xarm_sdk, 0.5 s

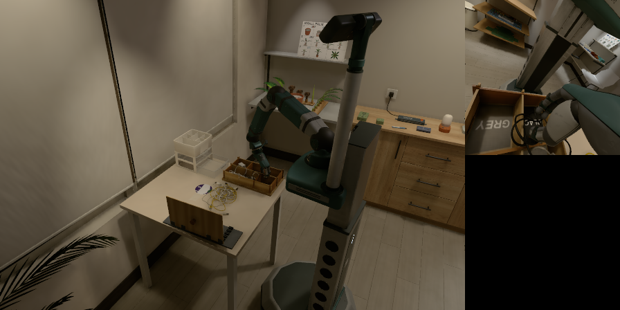R 433 -164 91, 3 -15 -99, -86 51 -10, 26, tips 15 26 124, 24 67 125, 6 68 126. Base. Camera -329 1239 1151, 50 -70 -51, -82 -58 0
arm.set_servo_cartesian([432.7, -164.4, 91.3, -174.3, -6.5, -121.2])
arm.set_gripper_position(232)
arm.move_thumb(15.3, 26.0, 124.2)
arm.move_index(23.9, 66.9, 125.4)
arm.move_middle(6.1, 67.6, 125.5)
base.move(0.0, 0.0, 0.0)

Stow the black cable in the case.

arm.set_servo_cartesian([433.8, -165.3, 97.5, -174.4, -6.6, -121.4])
arm.set_gripper_position(229)
arm.move_thumb(15.4, 26.3, 124.3)
arm.move_index(24.0, 67.8, 125.5)
base.move(0.1, 0.0, 0.0)
